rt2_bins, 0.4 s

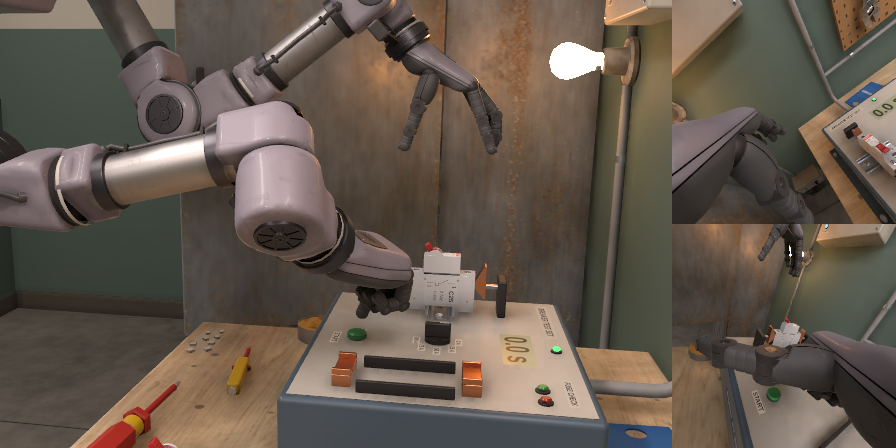R 503 -57 115, -6 39 -92, 68 69 25, 20, tips 109 15 77, 21 58 125, 5 43 74, -11 40 66, -27 38 60. L 588 205 282, 0 0 -100, -100 0 0, 96, tips 15 12 123, 26 -105 124, 5 -106 125, -16 -106 122, -40 -102 103. Camera 602 -804 368, -16 97 -20, 99 17 1

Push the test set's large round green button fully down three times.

0 128 128 127 128 128 128 213 130 130 123 128 128 128 128 128 128 128 128 128 128 128 128 128 128 128 128 128 128 0 128 128 128 128 128 128 128 128 128 128 128 128 128 128 128
